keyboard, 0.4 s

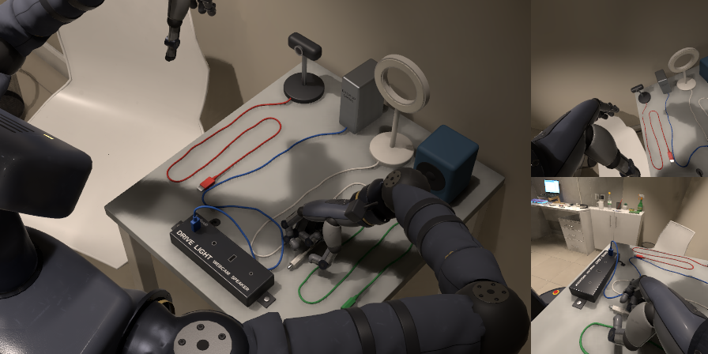R 36 1067 720, -36 85 -38, -73 0 69, 13, tips 17 27 106, 17 67 107, 6 43 73, -10 40 66, -21 40 59. L -134 753 929, 0 100 0, -43 0 -90, 96, tips 15 12 123, 21 -106 124, 4 -106 125, -13 -107 122, -28 -104 102. Camera 1090, -2 77 64, 100 2 0

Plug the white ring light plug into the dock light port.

R> a7 f21 w4 x5 thumb -1 -3 1 index 0 0 1 middle 0 -1 1 ring -1 0 1 little 1 -1 1
